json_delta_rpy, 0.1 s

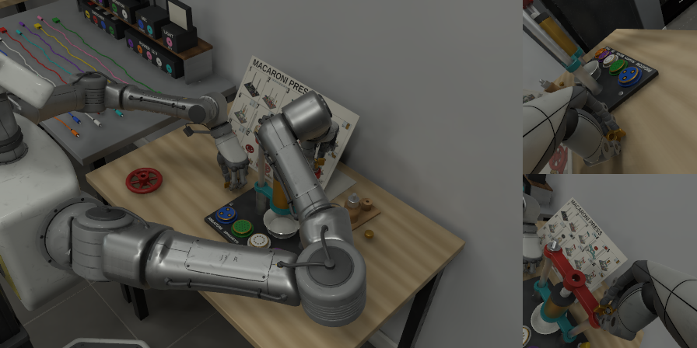R 602 -253 1067, 2 0 -100, 92 38 2, 12, tips 16 34 134, 26 61 135, 7 63 135, -11 47 60. L 615 55 776, 0 0 -100, 7 100 0, 12, tips 16 -34 134, 26 -62 135, 6 -64 135, -11 -44 66. Base. Camera -134 -847 1869, 52 53 -67, 73 -68 2

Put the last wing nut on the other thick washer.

{"right": {"grip": 0.09, "thumb": {"thumb_x": 1.0, "thumb_y": -5.6, "thumb_z": 1.5}, "index": {"index_x": 0.6, "index_y": 3.5, "index_z": 1.0}, "middle": {"middle_x": 0.0, "middle_y": 3.1, "middle_z": 1.0}}, "left": {"grip": 0.00, "thumb": {"thumb_x": 0.0, "thumb_y": -2.4, "thumb_z": -1.0}, "index": {"index_x": -0.3, "index_y": 1.1, "index_z": -0.4}, "ring": {"ring_x": 0.0, "ring_y": -0.5, "ring_z": -1.0}}}
